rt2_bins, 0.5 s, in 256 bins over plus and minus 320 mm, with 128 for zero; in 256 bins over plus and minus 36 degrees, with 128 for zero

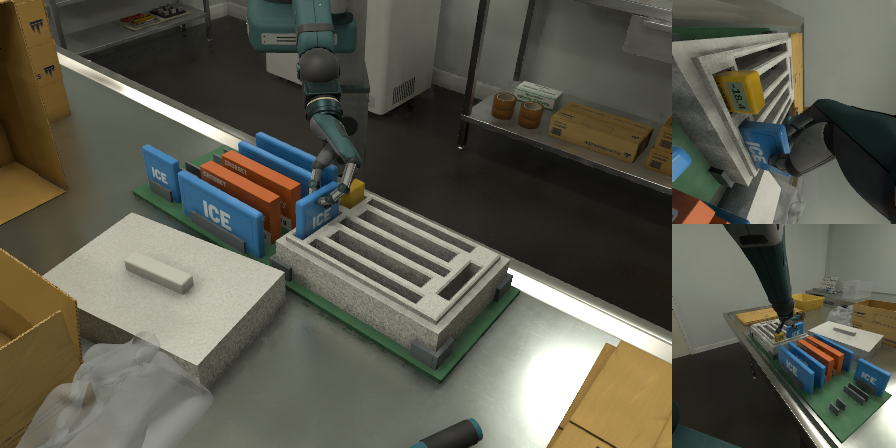R -17 765 139, 44 53 -73, -75 66 3, 12, tips 15 32 124, 21 59 126, 4 59 125. Base. Camera 3 1645 745, -4 -80 -60, -100 4 2

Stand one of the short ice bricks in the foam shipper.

0 128 130 121 119 126 128 255 128 127 128 128 128 128 128 128 128 128 128 128
